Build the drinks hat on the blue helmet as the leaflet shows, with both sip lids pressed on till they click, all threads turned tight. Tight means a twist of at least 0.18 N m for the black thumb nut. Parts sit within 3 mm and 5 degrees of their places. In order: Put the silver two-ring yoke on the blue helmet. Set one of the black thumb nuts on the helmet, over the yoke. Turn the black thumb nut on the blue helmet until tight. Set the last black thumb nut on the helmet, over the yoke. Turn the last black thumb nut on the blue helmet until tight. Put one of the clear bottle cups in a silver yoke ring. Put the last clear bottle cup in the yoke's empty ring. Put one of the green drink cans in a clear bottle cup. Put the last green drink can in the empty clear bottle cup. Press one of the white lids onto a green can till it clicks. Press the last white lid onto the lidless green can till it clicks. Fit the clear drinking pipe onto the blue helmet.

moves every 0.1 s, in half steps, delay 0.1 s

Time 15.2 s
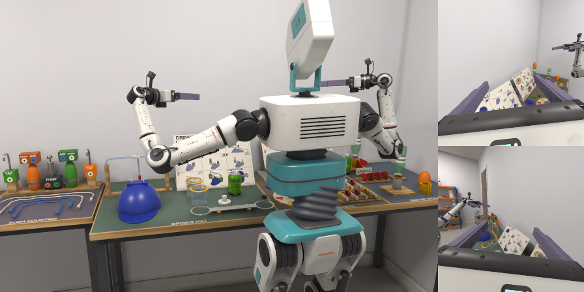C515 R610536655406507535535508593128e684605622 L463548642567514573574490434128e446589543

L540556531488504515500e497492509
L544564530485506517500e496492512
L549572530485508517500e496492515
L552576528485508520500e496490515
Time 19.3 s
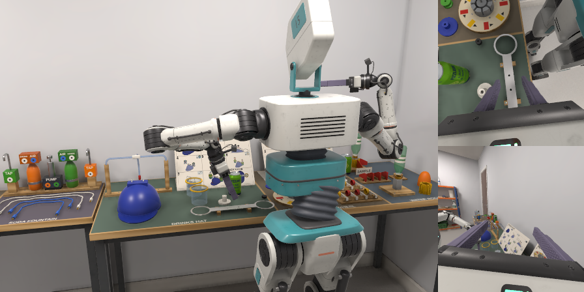C515 R610536655406507534535508593128e684605622 L512654614537593507520500402060e441574552

L505554511
L503556505
L501546502
L500532500
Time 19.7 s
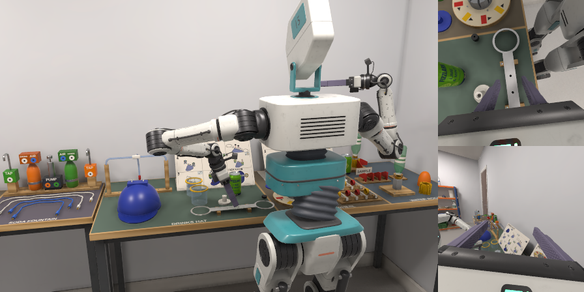C515 R610536655406507534535508593128e684605623 L513665617537593507519500402060e442578557

L500516500501500502500
hold
hold
L500500500500500500460
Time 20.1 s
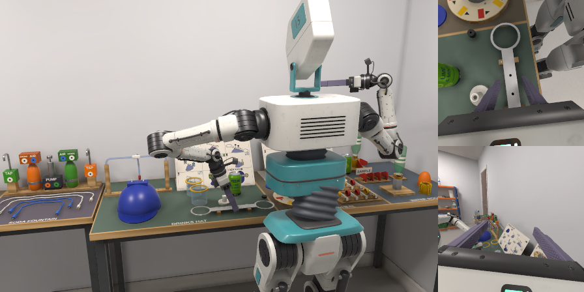C515 R610536655406507534535507593128e684605623 L513669617537593507519500402060e443580558

L500500500500500500460
L500500500500500500460
L500500500500500500460
L500500500500500500467
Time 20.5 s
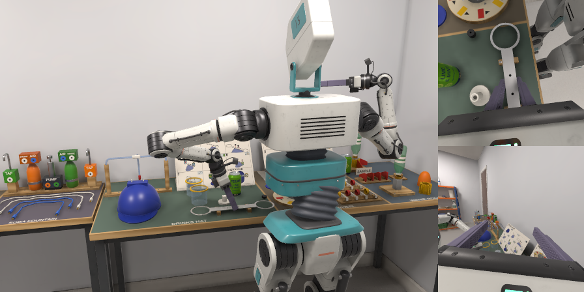C515 R610536655406507534535507593128e684605623 L513669617537593507519500402033e443580558

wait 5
L498474501
L494446506500496500500
L480422521500482500500
L466406535500468500500
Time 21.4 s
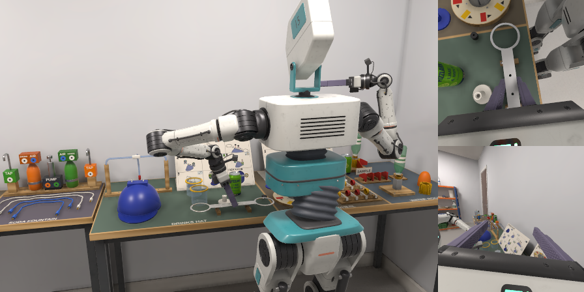C515 R610536655406507534535508593128e684605623 L513663617536593508520500402033e442577557

L453402548500456500500
L445408554499448498500
L439418553499446498500
L437426550500444500500
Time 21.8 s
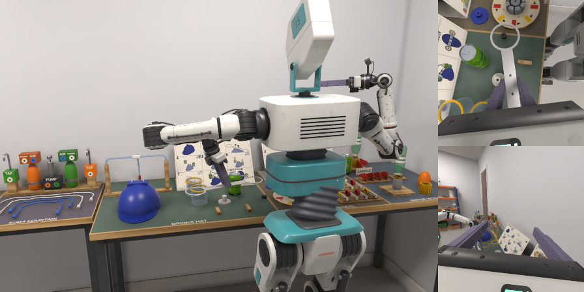C515 R610536655406507534535507593128e684605623 L503643627532593518549500413033e441570552

L435434546501444502500
L434442542501444502500
L434450537500442500500
L435456532500442500500
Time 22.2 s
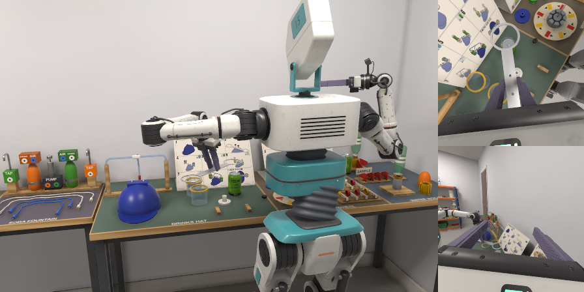C515 R610536655406507534535508593128e684605623 L489628637522593530581500442033e440566549

L433460526500444500500
L433466523500444500500
L433472518500444500500
L432476514501444502500e499490506
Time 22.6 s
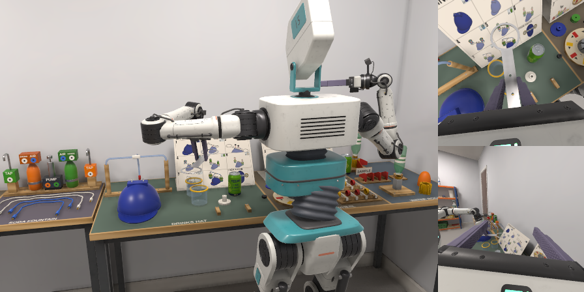C515 R610536655406507534535507593128e684605623 L474619643507593536598499482033e440565549

L431480508499442503500
L432486502498442501500
L431492498500444500500
L431496493501444502500
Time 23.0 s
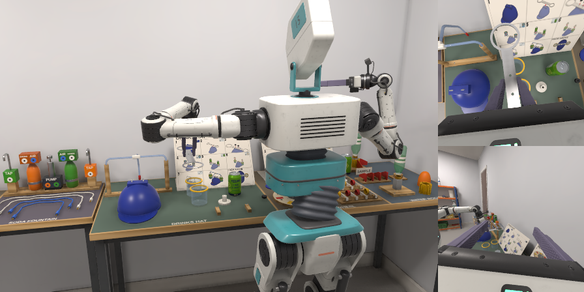C515 R610536655406507535535507593128e684605622 L459615645491593535597500525033e440563551

L431500486501442502500
L431504484500442500500
L433510480500444500500
L433516475498444501500
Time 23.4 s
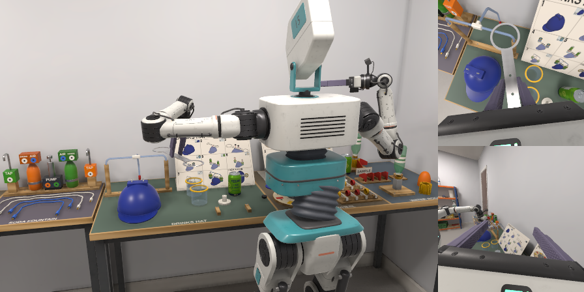C515 R610536655406507534535508593128e684605622 L444615642477593529577500564033e440564551

L431520469498444501500
L433524465500444500500
L433530461501442502500
L433536458501444502500
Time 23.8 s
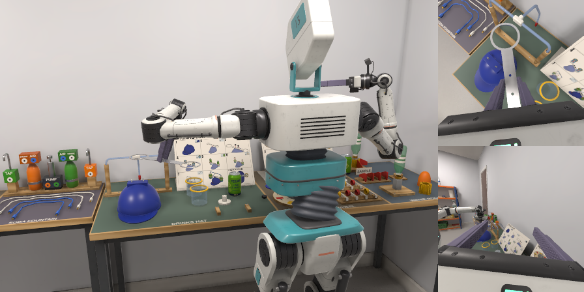C515 R610536655406507534535508593128e684605622 L429619636467593516543500590033e440565551

L436542454500446500500
L440544454500448500500
L452540460498458501500
L466532470498470501500
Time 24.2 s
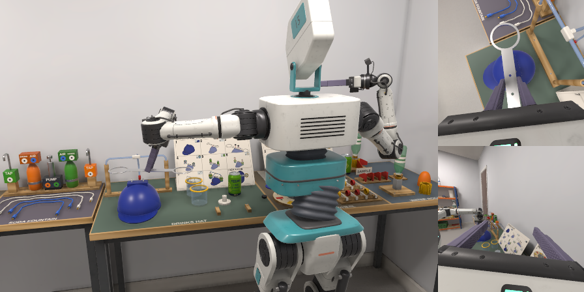C515 R610536655406507534535507593128e684605622 L414628626463593501502500600033e440566550

L483518485500484500500
hold
hold
L502498499
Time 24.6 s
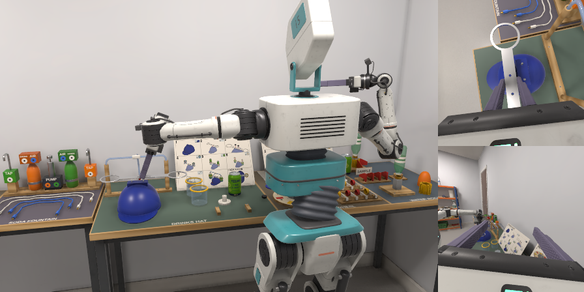C515 R610536655406507534535507593128e684605622 L410633622464593495488500599033e440567551

hold
hold
hold
L487502513e499494513
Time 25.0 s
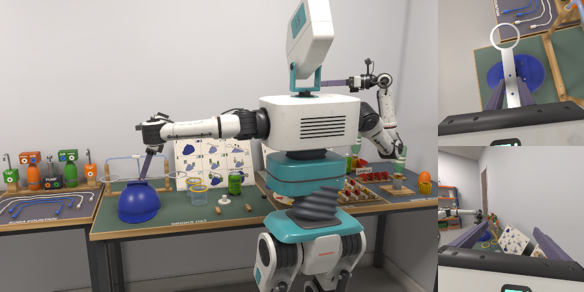C515 R610536655406507534535507593128e684605622 L410633622464593495488500599033e440567550

L473504525501500502500e501498526
L470504530
L468506528
L470508527
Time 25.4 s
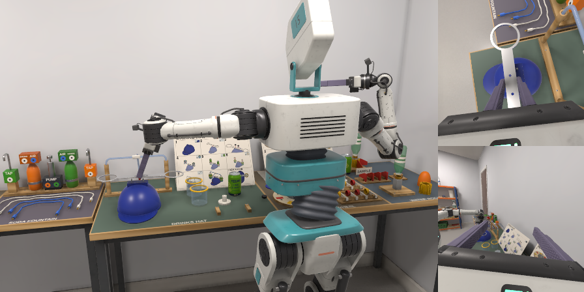C515 R610536655406507534535508593128e684605622 L405634627463593495488500599033e441567555

L473512525
L482516517
L493516507
L498510501
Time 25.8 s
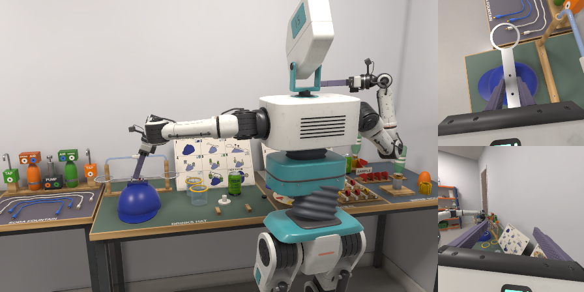C515 R610536655406507534535508593128e684605622 L400637631463593495488500599033e441569561

hold
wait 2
L500502500
L500506500
L500510500
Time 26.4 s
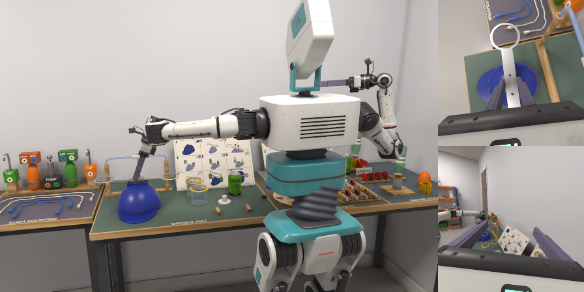C515 R610536655406507534535507593128e684605622 L399638631463593496488500599033e441569561

L500510500
L500510500
L500510500501500502500
L500510500
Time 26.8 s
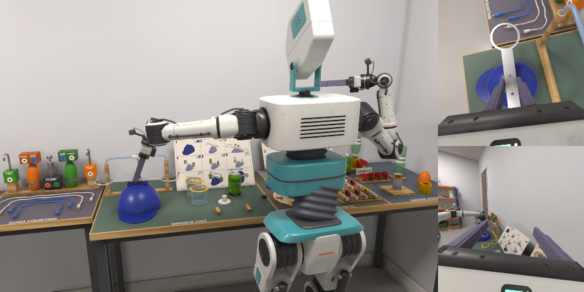C515 R610536655406507534535507593128e684605622 L399640632463593496488500599033e442570562

L502510499
L502510499
L500500500
hold
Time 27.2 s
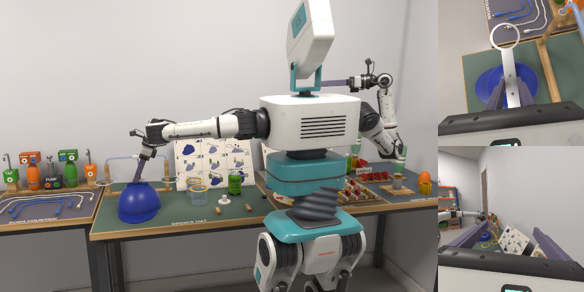C515 R611536655406507534535508593128e684605622 L399641632462592496488499599033e442570561

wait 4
L500500500500500500521
L502502499
hold
hold
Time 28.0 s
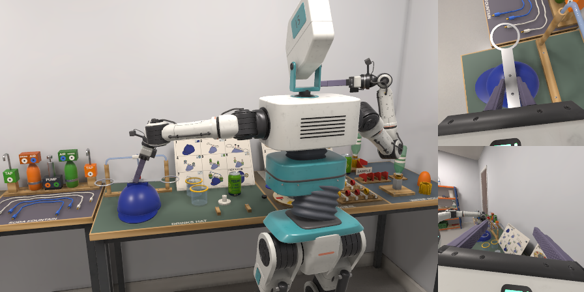C515 R610536655406507534535508593128e684605622 L400641632462593496488499599033e442570561

hold
hold
hold
hold
L500476500
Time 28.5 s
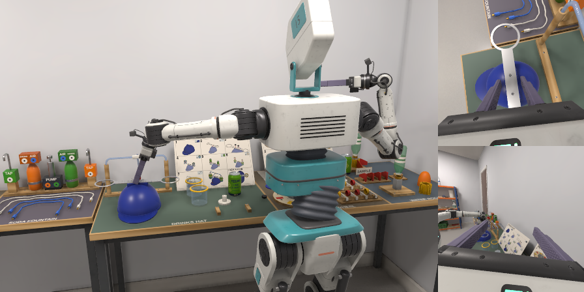C515 R610536655406507534535508593128e684605622 L400641631462593496488499599054e442570561

L504454499500500500488
L527456497499502498500
L554472495499506496500
L585486494500508493500
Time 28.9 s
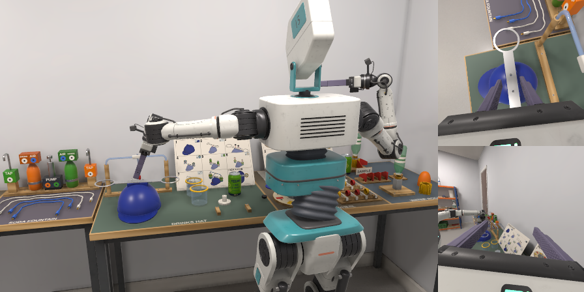C515 R610536655406507534535507593128e684605622 L402634631463593496489500599042e441568560

L607496491500510493500
L618506493499512491500
L620512496501512490500
L620516499499510488500
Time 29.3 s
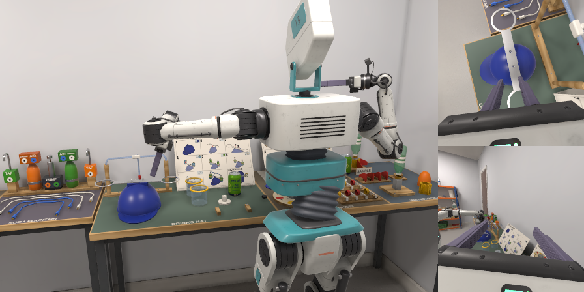C515 R610536655406507534535507593128e684605622 L424633630467594499497500600042e441568555

L619518502499510488500
L620518504498512489500e504508531
L619520505498512489500e506512537
L619520509499512491500e507518543
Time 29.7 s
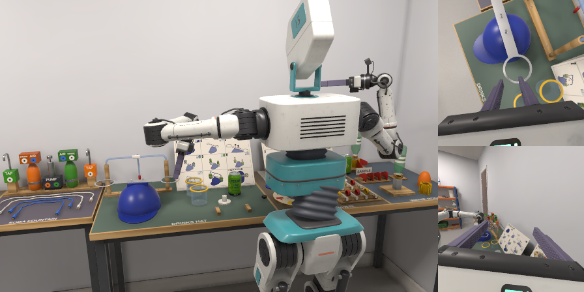C515 R610536655406507534535508593128e684605622 L450636630474596502505500600042e441569558

L618524510499512491500e512520554
L617524513498512489500
L617522516498510489500
L616524519498510489500
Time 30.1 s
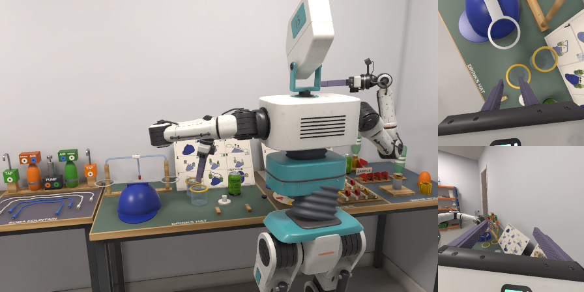C515 R610536655406507535535507593128e684605622 L476641632480598503514500599042e444574570

L615526521499512491500
L614526522499512491500
L613526525498512489500e549528573
L613526528498512489500e556524573
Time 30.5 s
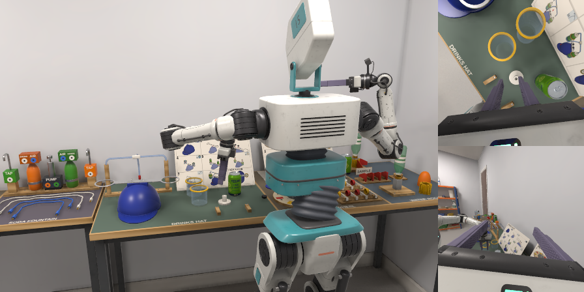C515 R610536655406507535535508593128e684605622 L501647636487599503523500597042e452581587

L612526531499512491500
L612528534499512491500
L610528535499512491500
L605528535499510491500
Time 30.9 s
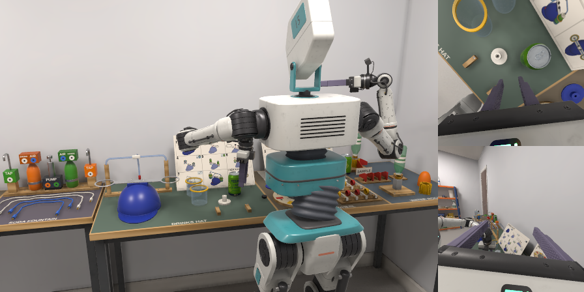C515 R610536655406507535535507593128e684605622 L526653643493600501531501595042e467587602

L597526534499510491500
L579522529498508494500
L555516521499506496500
L529508512
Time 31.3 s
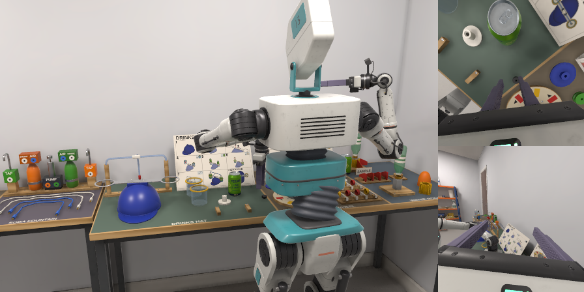C515 R610536655406507535535507593128e684605622 L547658650499600500538501592042e483592613

hold
hold
hold
hold
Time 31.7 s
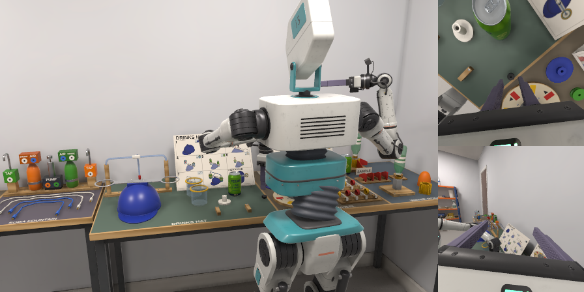C515 R610536655406507534535507593128e684605622 L551659651500600500539500592042e486592614

L499518498
L499538498
L497550499
L500550500
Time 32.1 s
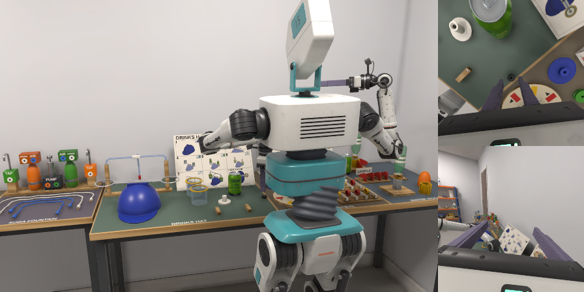C515 R610536655406507534535508593128e684605622 L551663651500600500539500592042e486594613

L500542500
L500528500
L500514500
L500504500
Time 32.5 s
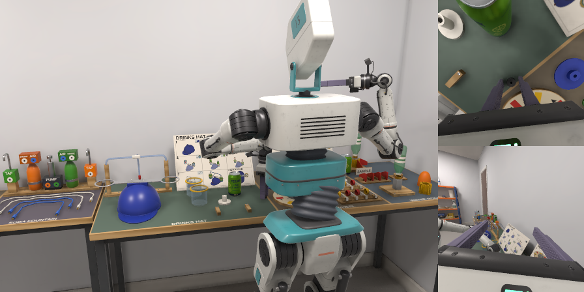C515 R610536655406507534535508593128e684605622 L551672651500600500539500592042e487598612

hold
L500500500500500500460
L500500500499500498460
L500500500499500498460
L498500501500500500500
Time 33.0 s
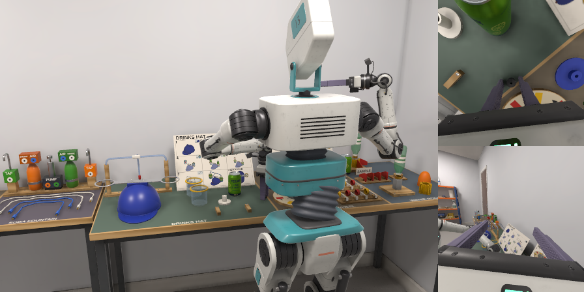C515 R610536655406507534535507593128e684605622 L551673651501600500539500592034e487598611

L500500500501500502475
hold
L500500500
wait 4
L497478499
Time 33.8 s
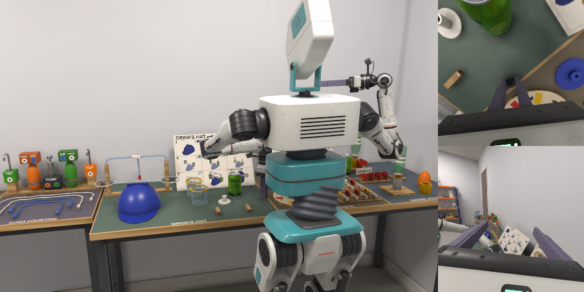C515 R610536655406507534535508593128e684605622 L551673651500600500539500592024e487598611

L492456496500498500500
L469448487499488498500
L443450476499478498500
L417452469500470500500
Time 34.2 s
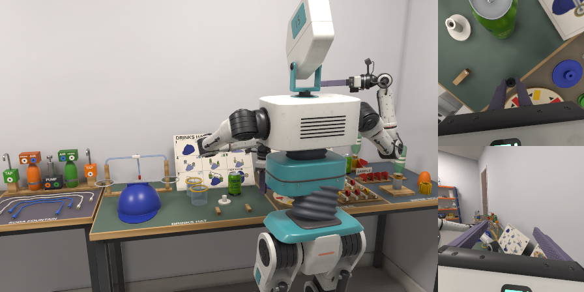C515 R611536655406507534535508593128e684605622 L548665650500600500536500593025e483595611

L403456464498464501500
L396460464498462501500e418472439
L396462466498462501500e422468434
L394464468497462499500
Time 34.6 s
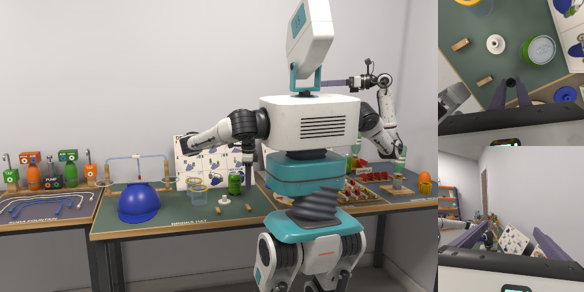C515 R610536655406507534535508593128e684605622 L527655643500600501511499599024e465590599

L392466469497462499500
L390468473498460501500
L390470475498460501500
L390470480498460501500
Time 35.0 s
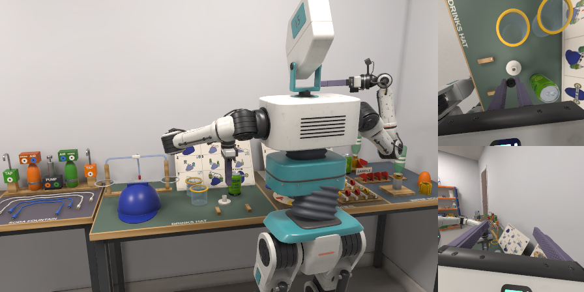C515 R610536655406507534535508593128e684605622 L504647636501600500481500598024e451584582

L388470481498460501500
L388470484500460500500
L387472486501462502500
L387472489499462503500
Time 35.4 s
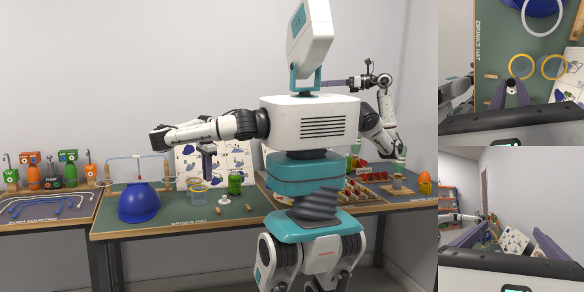C515 R610536655406507534535508593128e684605622 L479641632501600500452500588024e443576565

L386474492498460501500
L386476495500460500500
L385476497501460502500
L386476499499460503500
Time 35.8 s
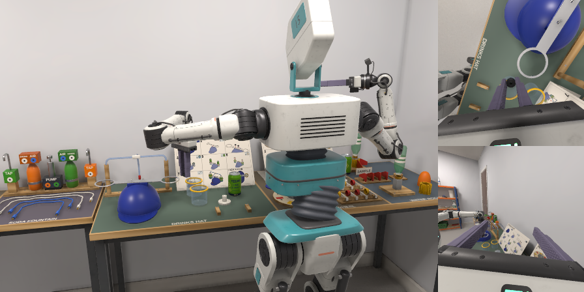C515 R610536655406507534535508593128e684605622 L454635630501600500428501570024e441571556

L386478502499460503500e499488506
L385482507499460503500e501492519
L386486509501460502500e501496531
L396494510501464502500
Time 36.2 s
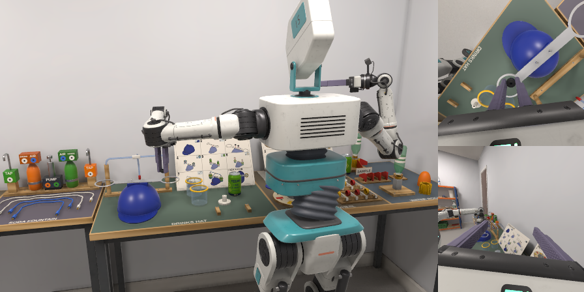C515 R610536655406507534535508593128e684605622 L429630630501600500410501544024e441569556

L410502510499470503500
L439518510499480503500
L468528507499490503500
L488522503499496503500
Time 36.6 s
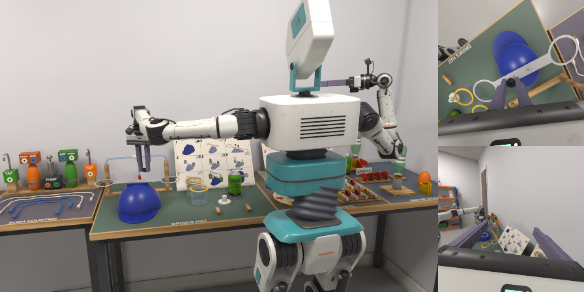C515 R610536655406507535535508593128e684605622 L410631632502600500403501523024e442569565

L497508502
hold
hold
hold
L501506502
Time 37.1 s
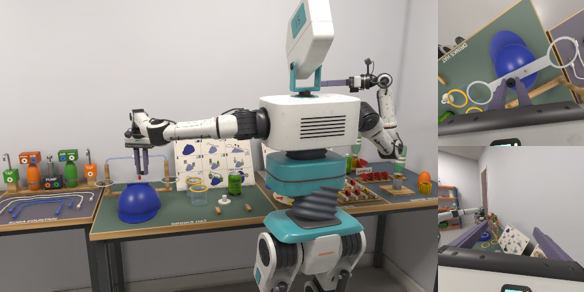C515 R610536655406507534535507593128e684605622 L408633632500600500402500521024e442570566

L501512502
L501516502
L500516500
L500514500
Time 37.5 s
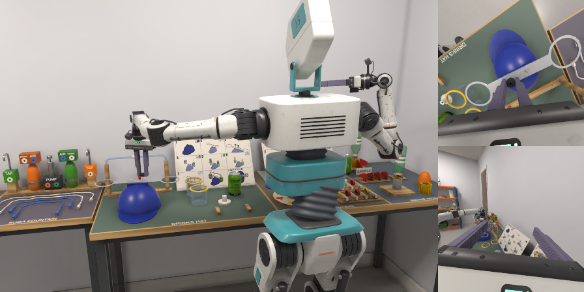C515 R610536655406507534535508593128e684605622 L408636633500600500402500521024e442571566

L500512500501500502500
L500510500
L500512500
L500514500
